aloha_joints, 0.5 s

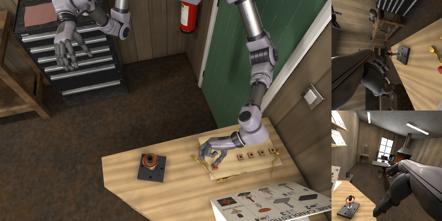R joints 17 5 135 38 -90 12, 503 -147 538, 22 52 -83, 88 26 40, 96, tips 15 -12 123, 26 105 124, 5 106 125, -16 106 122, -40 102 103. L joints 5 40 84 88 -60 -121, 518 419 243, 67 -1 -74, -1 100 -2, 41, tips 16 -19 124, 23 -75 126, 5 -75 125, -11 -40 66, -27 -38 60. Torso joints 754. Base. Camera 846 404 1100, -45 -26 -85, -48 88 -1
[0.085, 0.692, 1.460, 1.529, -1.047, -2.116, 0.42, 0.016, -0.019, 0.124, 0.023, -0.075, 0.126, 0.005, -0.075, 0.125, -0.011, -0.040, 0.066, -0.027, -0.038, 0.060, 0.298, 0.083, 2.356, 0.664, -1.576, 0.205, 1.00, 0.015, -0.012, 0.123, 0.026, 0.105, 0.124, 0.005, 0.106, 0.125, -0.016, 0.106, 0.122, -0.040, 0.102, 0.103, 0.754, 0.000, 0.000, 0.000]

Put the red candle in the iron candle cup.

[0.084, 0.691, 1.462, 1.526, -1.046, -2.113, 0.42, 0.015, -0.019, 0.124, 0.023, -0.075, 0.125, 0.005, -0.074, 0.125, -0.011, -0.040, 0.066, -0.027, -0.038, 0.059, 0.296, 0.085, 2.357, 0.665, -1.573, 0.207, 1.00, 0.015, -0.012, 0.123, 0.026, 0.105, 0.124, 0.005, 0.106, 0.125, -0.016, 0.106, 0.122, -0.040, 0.102, 0.103, 0.754, -0.009, -0.003, 0.054]
